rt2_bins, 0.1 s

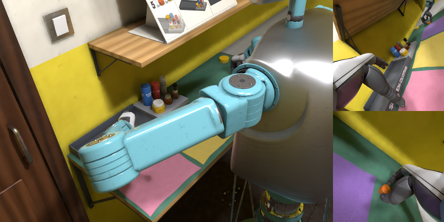R 452 -429 19, 7 -2 -100, 94 -33 7, 15, tips 15 25 124, 15 66 125, 6 44 71. L 459 244 117, 27 -26 -93, -68 63 -37, 96, tips 15 12 123, 21 -106 124, 4 -106 125. Base. Camera -217 738 813, 57 -57 -60, -75 -66 -9

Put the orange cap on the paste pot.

0 128 128 128 128 128 128 255 128 128 128 128 128 128 128 128 127 128 128 128 128 128 128 0 128 128 128 128 128 128 128 128 128 128 128 128
